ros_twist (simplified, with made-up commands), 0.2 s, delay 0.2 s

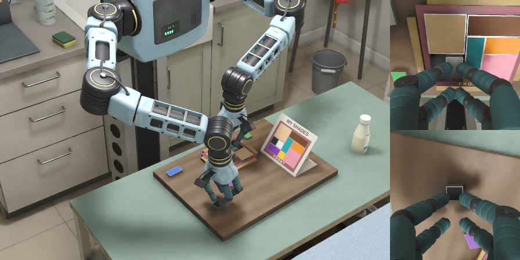R 525 -235 50, 0 10 -99, -100 -5 0, 11, tips 18 -14 130, 19 13 130, -19 13 130, -19 -14 130. L 381 -52 53, -10 2 -99, -13 -99 0, 4, tips 18 9 131, 19 -11 131, -19 -5 130, -19 6 130. Base. Camera 1294 -1113 1154, -56 56 -61, 71 71 0

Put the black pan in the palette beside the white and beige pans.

right_twist: {linear: {x: 0.000, y: -0.001, z: -0.003}, angular: {x: 0.00, y: 0.00, z: 0.00}}
right_gripper: {position: 0.011}
right_thumb: {thumb_x: -0.001, thumb_y: -0.008, thumb_z: 0.005}
right_index: {index_x: 0.000, index_y: 0.021, index_z: 0.007}
right_middle: {middle_x: 0.000, middle_y: 0.016, middle_z: 0.008}
right_ring: {ring_x: 0.000, ring_y: -0.012, ring_z: 0.005}
left_twist: {linear: {x: 0.000, y: 0.000, z: 0.000}, angular: {x: 0.00, y: 0.00, z: 0.00}}
left_gripper: {position: 0.001}
left_thumb: {thumb_x: 0.000, thumb_y: 0.000, thumb_z: 0.000}
left_index: {index_x: 0.000, index_y: 0.000, index_z: 0.000}
left_middle: {middle_x: 0.000, middle_y: 0.000, middle_z: 0.000}
left_ring: {ring_x: 0.000, ring_y: 0.000, ring_z: 0.000}
cmd_vel: {linear: {x: 0.000, y: 0.000}, angular: {z: 0.00}}
